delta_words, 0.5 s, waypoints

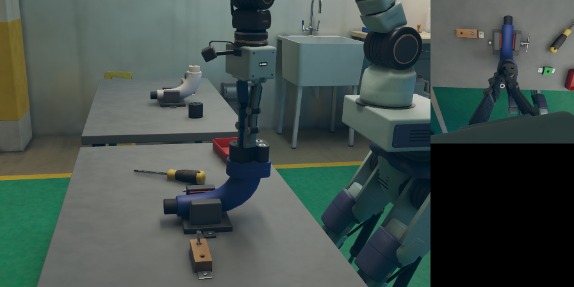R 69 286 948, 0 100 0, -45 0 89, 12. Base. Camera 476, 1 30 95, 100 -2 0

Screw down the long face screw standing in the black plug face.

R down 2 away 1 cw 67 close 12 B500500500
